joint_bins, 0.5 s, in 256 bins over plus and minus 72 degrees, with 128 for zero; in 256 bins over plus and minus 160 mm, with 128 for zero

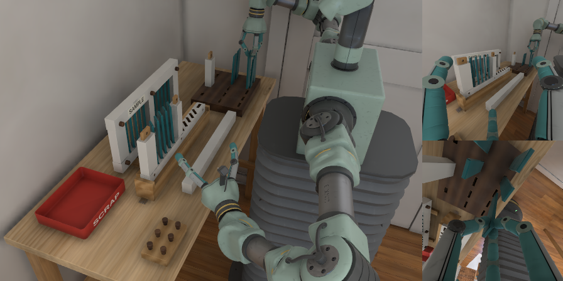R joints 102 90 -86 107 -122 127 -19, 339 -495 180, 2 15 -99, -99 10 0, 3, tips 0 -13 145, 6 5 143, -6 5 143. L joints 58 99 -101 138 -126 -41 -36, 320 234 197, 56 -83 6, -74 -46 50, 142, tips 0 82 147, 71 -41 147, -71 -41 147. Torso joints 343. Base. Camera 124 945 847, 20 -76 -61, -96 -27 2

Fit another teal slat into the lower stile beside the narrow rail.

131 104 128 135 140 122 145 0 128 127 128 125 129 127 130 129 127 128 128 128 128 128 128 129 255 128 128 128 128 128 128 128 128 128 126 128 128 128
